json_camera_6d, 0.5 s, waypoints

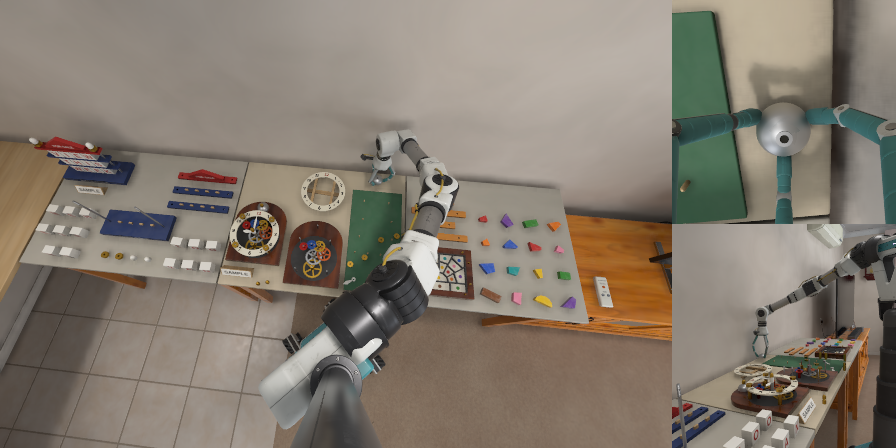R 199 -214 1386, 1 34 94, 64 -72 26, 46, tips 0 -30 199, 25 15 199, -24 14 199. Base. Head -39 67. Camera 1228, 0 -38 -92
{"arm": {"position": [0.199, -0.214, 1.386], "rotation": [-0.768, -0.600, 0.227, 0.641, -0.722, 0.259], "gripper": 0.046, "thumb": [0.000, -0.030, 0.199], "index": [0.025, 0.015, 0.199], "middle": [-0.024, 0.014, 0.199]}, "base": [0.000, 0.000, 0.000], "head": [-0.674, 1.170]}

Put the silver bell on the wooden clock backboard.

{"arm": {"position": [0.109, -0.153, 1.325], "rotation": [-0.768, -0.600, 0.227, 0.641, -0.722, 0.262], "gripper": 0.031, "thumb": [0.000, -0.016, 0.195], "index": [0.006, 0.004, 0.194], "middle": [-0.006, 0.003, 0.194]}, "base": [0.000, 0.000, 0.000], "head": [-0.674, 1.170]}
